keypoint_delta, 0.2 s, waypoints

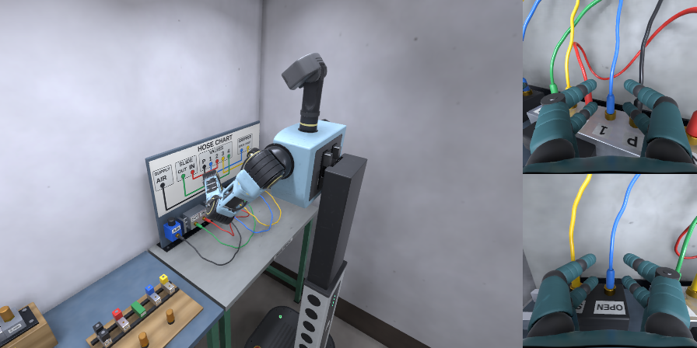R -7 784 1333, 6 100 -4, -54 0 -84, 36, tips 18 -26 131, 19 26 131, -19 26 131, -19 -26 131. L -155 782 1126, 27 93 25, -54 36 -76, 36, tips 19 26 131, 19 -26 131, -19 -26 131, -19 28 131. Base. Camera 892, 2 45 89, 100 -4 0

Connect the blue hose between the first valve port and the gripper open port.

R523469478487500505485500517t500500500i500501500m500501500r500499500 L521461463483500503473508501t500500500i500500500m500500500r500499500 B500500500
